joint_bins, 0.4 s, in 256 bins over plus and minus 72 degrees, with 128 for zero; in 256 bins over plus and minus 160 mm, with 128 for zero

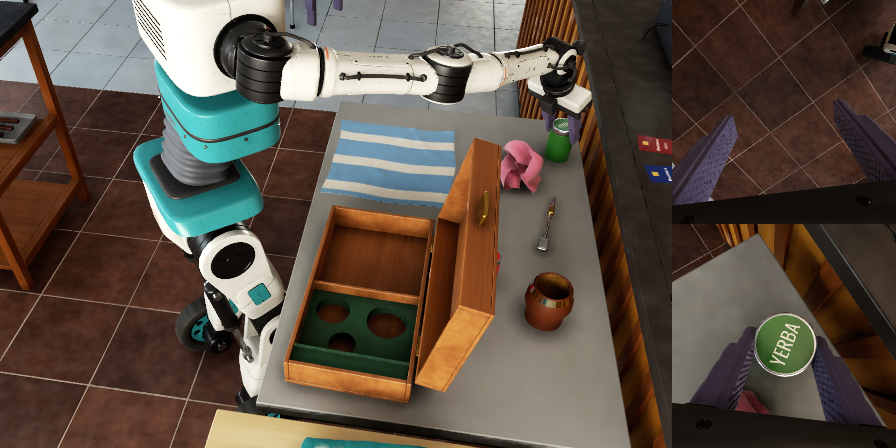R joints 80 20 -92 28 92 -53 -3, 749 -285 72, 43 8 -90, 19 -98 0, 54. L joints 114 57 -116 105 -79 81 -24, 450 300 178, 0 0 -100, -92 -38 0, 96. Torso joints 388. Base. Camera -312 -1118 973, 35 63 -69, 87 -49 0

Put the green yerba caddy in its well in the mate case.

128 128 128 128 128 128 128 87 128 128 128 128 128 128 129 185 128 128 128 128
